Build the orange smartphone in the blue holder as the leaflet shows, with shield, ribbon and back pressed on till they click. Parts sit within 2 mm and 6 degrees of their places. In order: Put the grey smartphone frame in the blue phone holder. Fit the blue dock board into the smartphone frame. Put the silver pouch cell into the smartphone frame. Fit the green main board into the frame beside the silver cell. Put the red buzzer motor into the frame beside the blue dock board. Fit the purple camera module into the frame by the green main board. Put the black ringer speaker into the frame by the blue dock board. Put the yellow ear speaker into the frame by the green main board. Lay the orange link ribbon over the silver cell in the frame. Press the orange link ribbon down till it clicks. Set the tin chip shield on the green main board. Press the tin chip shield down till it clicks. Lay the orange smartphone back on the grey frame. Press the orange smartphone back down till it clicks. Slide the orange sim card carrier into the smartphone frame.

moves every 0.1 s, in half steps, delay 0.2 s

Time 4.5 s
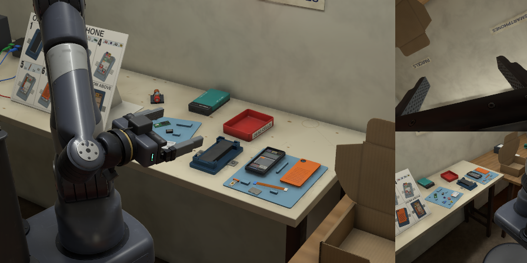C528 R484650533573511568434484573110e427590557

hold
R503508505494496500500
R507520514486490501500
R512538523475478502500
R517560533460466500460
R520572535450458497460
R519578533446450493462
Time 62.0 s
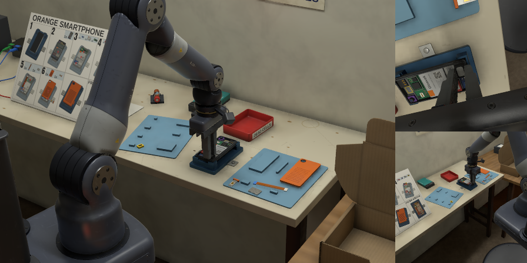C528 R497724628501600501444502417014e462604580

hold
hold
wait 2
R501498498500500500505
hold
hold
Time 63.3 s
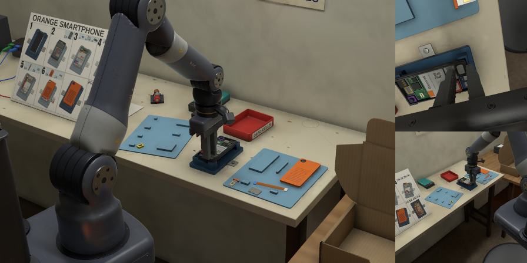C528 R497724628501600501444502417019e462604580

R485502529500498500500
R489500522
hold
R500502500
R501506498
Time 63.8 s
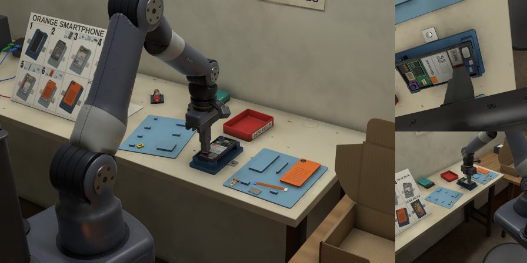C528 R494724635501600501444501417000e460605584

R501508498
R500506497
R498504499
R498502499
R500502497
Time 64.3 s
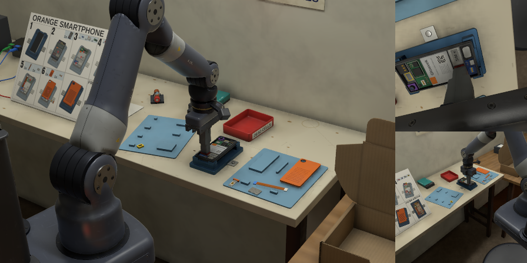C528 R494725635501600501444501417000e461606584

R500502497
R500502497
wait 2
R500496497
R500490497
R500482500
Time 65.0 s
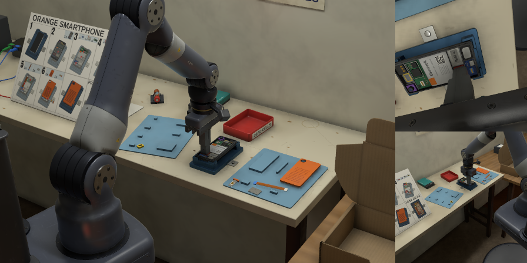C528 R494726635501600501444501417000e461606585

R500480500
R498482499
R504488495
R509492492
R513496490
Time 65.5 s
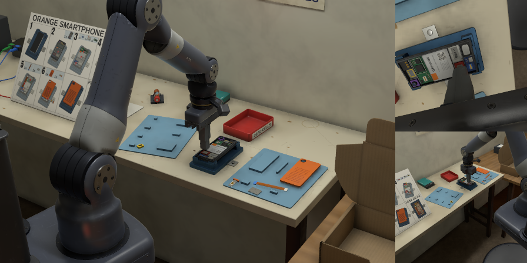C528 R494722635501600501444501417000e460605583

R515496489
R512496492
hold
hold
hold
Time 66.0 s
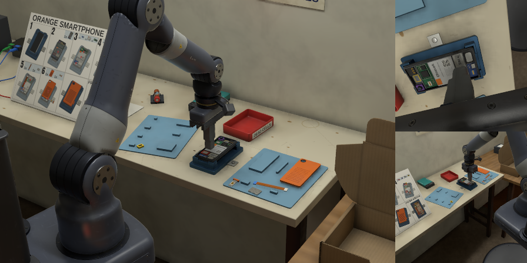C528 R497721633501600501444501417000e461604582

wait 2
R500482497
R494462500503496497500
R476452516516484487500
R453454533531470479524
R435468542539458473500
R426482547539452470500
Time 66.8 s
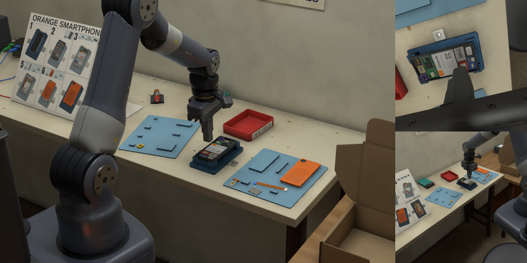C528 R495714635505600506449508414000e456600577

R416492549525444477500
R410496549507438482500
R409500548497434485500
R408502542493436486500
R411512537478440495500
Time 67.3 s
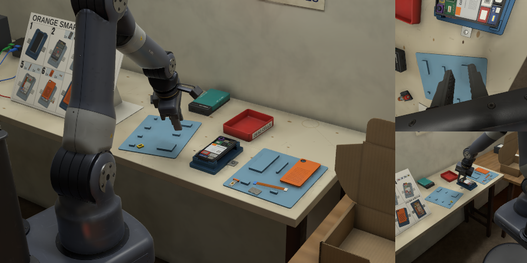C528 R474709648515592537499537407024e443595571

R417524529460444500500
R435542521452454504500
R454554511454464505500
R475556502468476504500
R491546498485486503500
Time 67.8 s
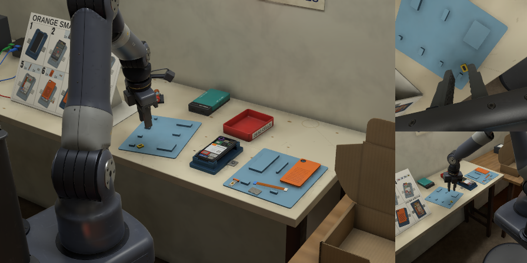C528 R451715657504599517550513415024e439601585

R498530496496494502500
R500516497
R501506498
hold
hold
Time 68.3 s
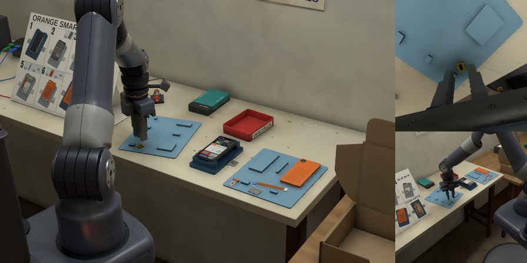C528 R447726658501600501561500421024e439609596

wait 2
R498508499500498500500
R498518499
R498522499
R500520497502500501500
R500514497
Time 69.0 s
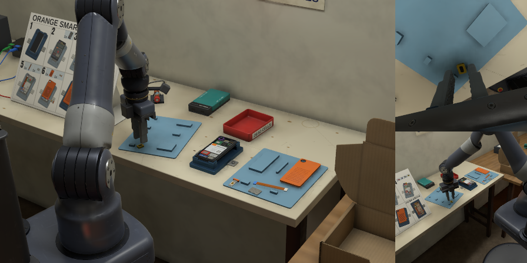C528 R447729658501600501562500421024e439610598

R501508498
R501504498
hold
R501506498
R501506498500500500487
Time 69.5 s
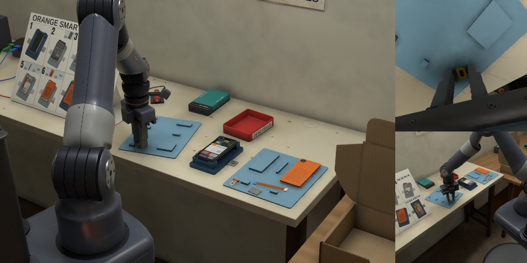C528 R447732658500600502562501421024e439611599

hold
hold
hold
hold
hold
hold
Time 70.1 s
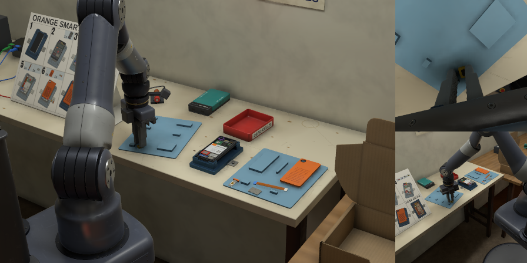C528 R447732658499600502562502421011e439611600

hold
R503500497
R503498497500500500513
hold
R501498498
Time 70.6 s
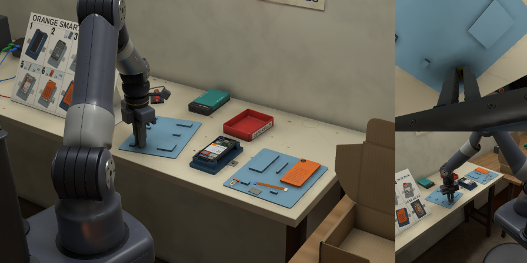C528 R447732658500600502561501421011e439611600

hold
hold
R500494497
R500488497
R500482497
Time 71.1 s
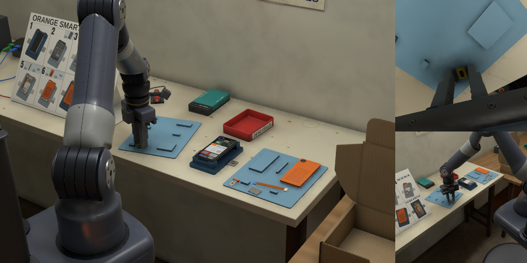C528 R447732658500600502561501421024e439611599

R501480498
R501478498
R501480498
R500486497
R500494497
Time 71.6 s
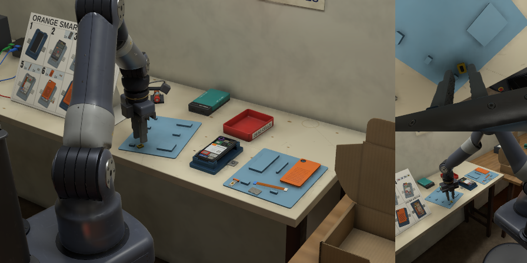C528 R447727658500600502561502421024e439609597

hold
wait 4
R501508496
R501518496
R501524498
R501522498
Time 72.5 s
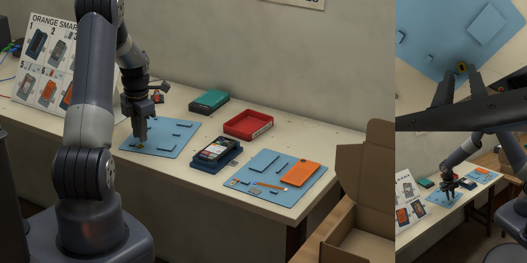C528 R447727658500600502561501421024e439609597

R501516498
R501508498
R501504498
R501504498
hold
R501504498498500499487
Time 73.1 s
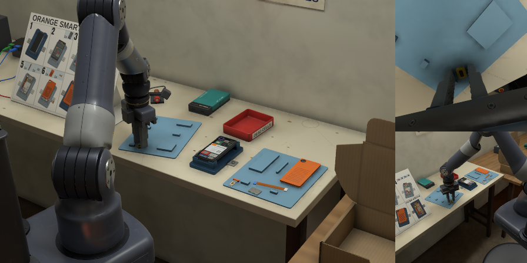C528 R447732658499600502561502421024e439611599

hold
hold
hold
hold
hold
R500478497
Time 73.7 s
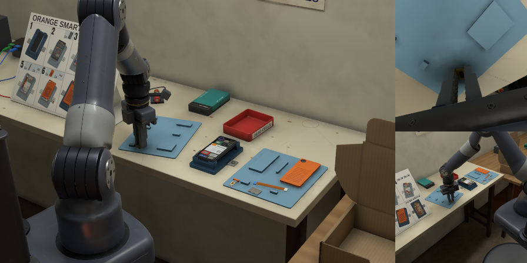C528 R447733658500600501562501421013e439612600

R504456498506504500500
R520434501523518498500
R540424503538532496500
R567436502549542495500
R589460500552548495500
R605480495538556501500
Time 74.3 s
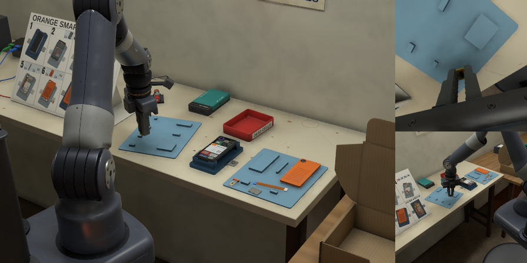C528 R451720659503599516551513415013e440603588

R610492489519560508500
R615498486510564513500
R612500483504564517500
R606502481487560521500
R598504478469554526500
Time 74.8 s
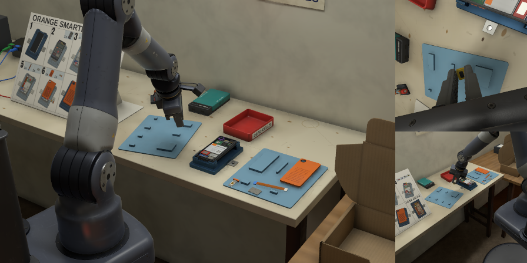C528 R480714657516591539501539408013e448599580

R590510478460546529500
R578516477461536527500
R554528483473526519500
R530534489485516508500
R510528495495506503500
